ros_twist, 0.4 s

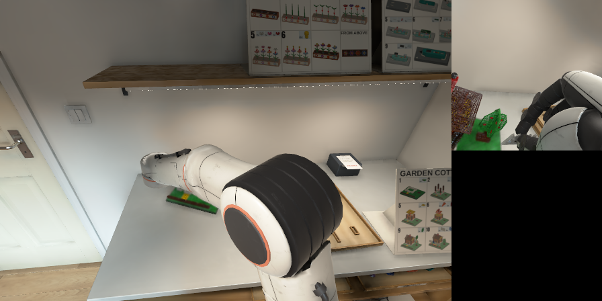R 655 170 153, 25 -17 -95, 66 -69 30, 0, tips 22 71 172, 31 87 175, 7 49 112, -13 47 96, -28 49 86. Base. Camera 30 150 704, 84 -7 -54, -9 -100 0

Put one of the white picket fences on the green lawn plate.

twist: {linear: {x: -0.024, y: 0.068, z: 0.018}, angular: {x: 0.00, y: 0.00, z: 0.00}}
gripper: {position: 0.000}
thumb: {thumb_x: 0.000, thumb_y: 0.000, thumb_z: 0.000}
index: {index_x: 0.000, index_y: 0.000, index_z: 0.000}
middle: {middle_x: 0.000, middle_y: 0.000, middle_z: 0.000}
ring: {ring_x: 0.000, ring_y: 0.000, ring_z: 0.000}
little: {little_x: 0.000, little_y: 0.000, little_z: 0.000}
cmd_vel: {linear: {x: 0.000, y: 0.000}, angular: {z: 0.000}}
